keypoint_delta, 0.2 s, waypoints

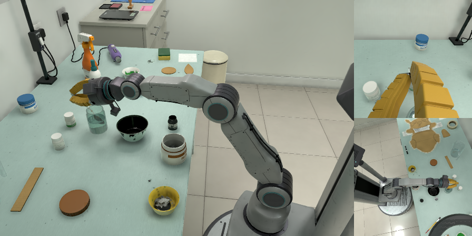R -348 509 815, -90 33 30, 18 -35 92, 5. Camera 1413, 0 59 80, 100 0 0

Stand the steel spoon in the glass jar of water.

R503516505502498506502502497
